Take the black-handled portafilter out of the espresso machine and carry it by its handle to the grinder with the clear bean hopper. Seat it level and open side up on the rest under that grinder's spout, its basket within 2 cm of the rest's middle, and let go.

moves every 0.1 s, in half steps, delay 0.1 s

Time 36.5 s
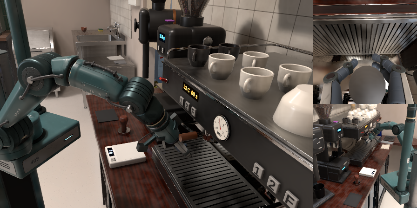C525 R521599390556580523462500593026t500479622i510520623m490520623e433546390

R497500499
hold
R496498500
hold
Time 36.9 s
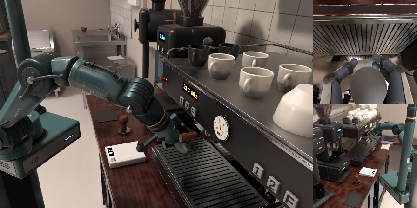C525 R521599390556580523462500593026t500479622i510520623m490520623e433546390

hold
Ri500492500m500492500
Ri500480493m500480493
Ri500479491m500479491
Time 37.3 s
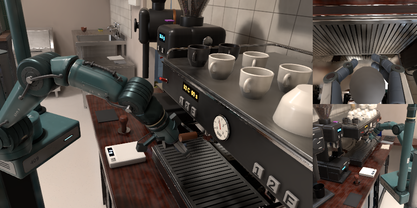C525 R521599390556580523462500593023t500479622i510516623m490516623e433546390

Ri500480490m500480490
Ri500482487m500482487
Ri500483486m500483486
Ri500488488m500488488
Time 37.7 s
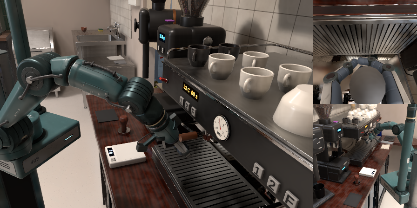C525 R521599390556580523462500593000t500479622i510491610m490491610e433546390

Ri500493490m500493490
Ri500497491m500495490
Ri500498492m500497491
Ri500499492m500499492
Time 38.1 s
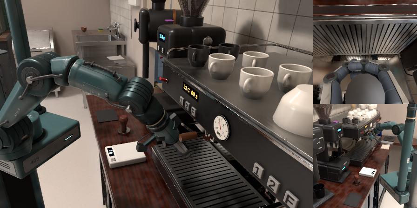C525 R521599390556580523462500593000t500479622i510482597m490481597e433546390

Ri500500493m500500493
Rt500508500i500500493m500500493
R497498499t500523494i500500493m500500493
Rt500528488i500501493m500500492
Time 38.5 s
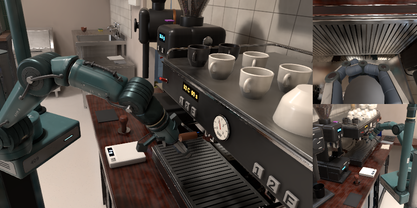C525 R521599390556580523462500593000t500483622i510481587m490481589e433546390

Rt500527485m500500492
Rt500523484m500500491
Rt500517486m500498490
Rt500513486m500497487
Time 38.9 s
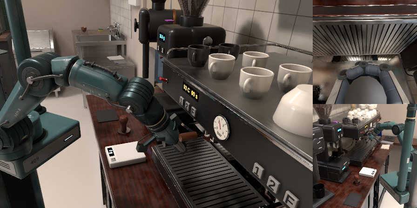C525 R521599390556580523462500593000t500510609i510484583m490485585e433546390

Rt500511487m500495486
Rt500510486m500494487
Rt500510486m500493489
Rt500509486m500492491
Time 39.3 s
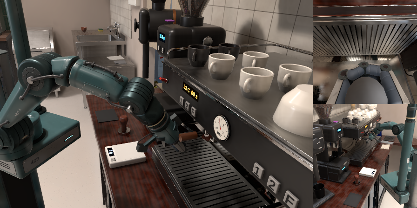C525 R521599390555580523462500593000t500514603i510485582m490485582e433546390

Rm500492493
Rt500509487m500491493
Rm500491494
Rt500509487
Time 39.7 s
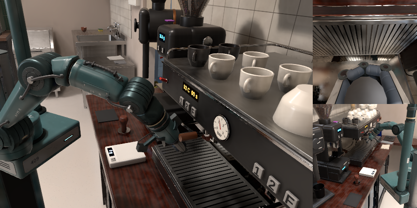C525 R521599390555580523462500592000t500514600i510485582m490484583e433546390

Rt500510488m500491493
R497494499t500510487
Rt500510486m500492491
Rm500492490
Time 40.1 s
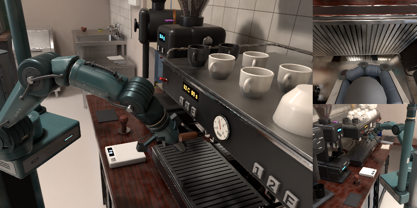C525 R521599390555580523462500592000t500513599i510484582m490483584e433546390

Rm500493489
hold
R490496498m500493488
R480494494t500509488
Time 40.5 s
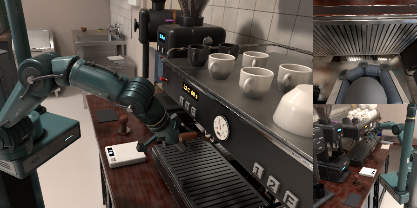C525 R521599390555580523462500593000t500513598i510484582m490483583e433546390

R469494490
R464494488t500510488
R459494486
R456494485t500510488
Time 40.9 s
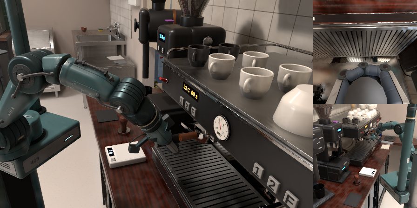C525 R515599388555580523462500593000t500513599i510484581m490483583e429544389

R450494487t500510488
R443494490
R437492506t500509487m500493488
R437492530
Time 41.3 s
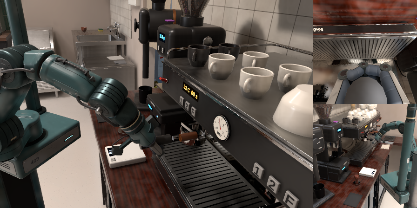C525 R504598385555580523462500593000t500513598i510484582m490483583e420541389

R443492558t500509487
R449488582m500494487
R454488597
R459490604
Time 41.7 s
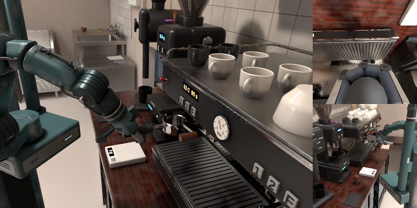C525 R493597399556580522462500593000t500513597i510484581m490483582e407536393

R461492605
R461492605t500510488m500493488
R461492605t500510489m500493489
R461490605
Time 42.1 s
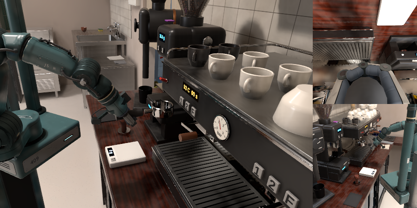C525 R485596421555580522462500593000t500513598i510484581m490483582e400534398

R461490605t500510489e489502514
R461492605503502497500t500510488m500493489
R459492606t500509487
R461492605
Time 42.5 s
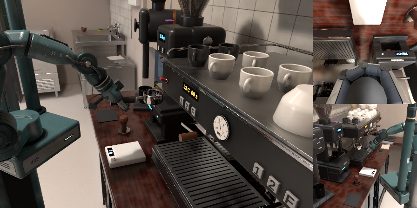C525 R477595443556580522463501593000t500513598i510485582m490483583e398534402

R468492604t500509487e529500526
R474492604e546500530
R492492595e555502539
R511494585
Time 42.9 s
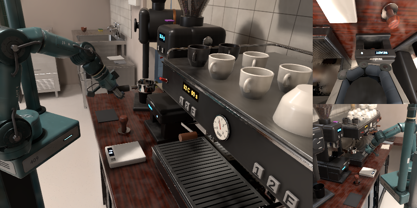C525 R471594466556580522463500593000t500513597i510484581m490483583e404534408

R533494569t500509488
R551494552t500509489
R559494535
R555494521t500510489
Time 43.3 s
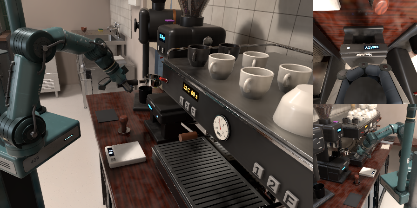C525 R479594480555580522463500593000t500513598i510484581m490483582e415536419

R545496513t500510489
R532496508
R525498506t500509487
R520502506
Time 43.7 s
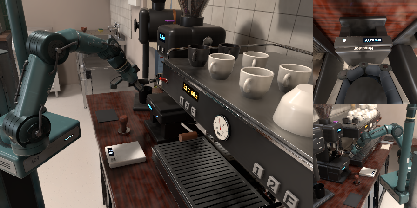C525 R489594483555580522463500593000t500513598i510485582m490483583e422539425

R515506504
R510510502
R503508501
hold
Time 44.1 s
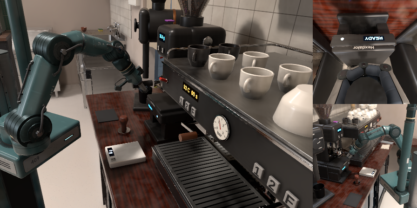C525 R492597485556580522463500593000t500513597i510484581m490483582e425540427

R495496498502500495500
hold
Rt500510489
hold
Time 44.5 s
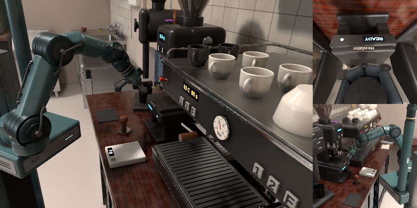C525 R492597485557579523463500593000t500513598i510484581m490483582e425540427

Rt500510489
R497498499500500500500t500499507i500503519m500500517
R497498499t500466524i500537541m500555544
R497498499t500456521i500544539m500568539
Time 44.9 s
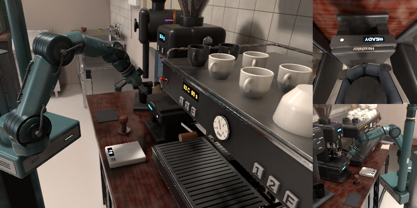C525 R492597485556580523463500593000t500510605i510484586m490482587e425540427

R497500499t500461512i500549532m500581527
Rt500476503m500538504
R497502499t500489500i500517502m500501498
Ri500507500m500486499
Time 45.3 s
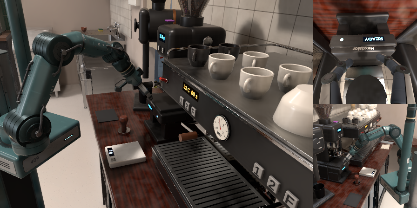C525 R492597485556579523463500593056t500468623i510530623m490547623e425540427

Rt500497499
R497500497m500495500
R489492494t500499500i500501500
R476482491
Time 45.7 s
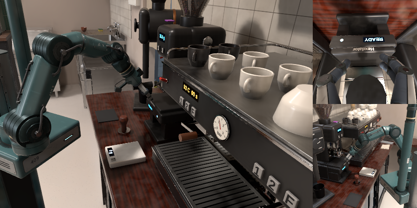C525 R492597485556579523463500593056t500464622i510534623m490535623e425540427

R459474486
R443470480
R431468474
R424468472
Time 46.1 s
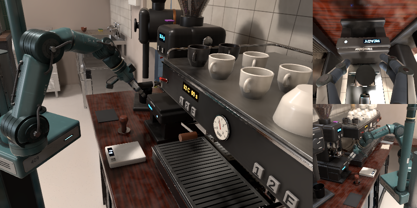C525 R483592481557579523463500593056t500464622i510535623m490535623e420537422

R424468472
R428470475
R437474477
R451482483
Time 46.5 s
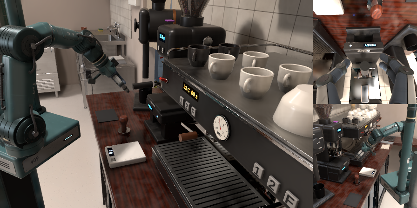C525 R467586476557579523463500593056t500464622i510535623m490535623e410534413

R473490488
R489496496
hold
hold
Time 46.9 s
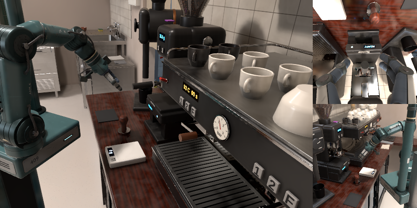C525 R463584474557579523463500593056t500464622i510535623m490535623e407533409

hold
hold
R499500498
hold
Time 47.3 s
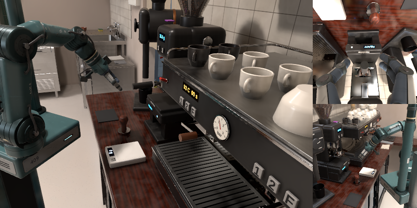C525 R463584474556579523463500593056t500464622i510535623m490535623e407533409

hold
hold
hold
hold
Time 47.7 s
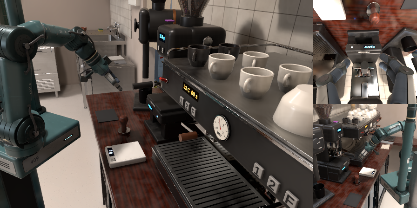C525 R463584474556579523463500593056t500464622i510535623m490535623e407533409

hold
hold
hold
hold
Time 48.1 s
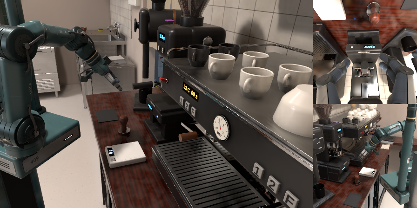C525 R463584474556579523463500593056t500464622i510535623m490535623e407533409

hold
hold
hold
hold
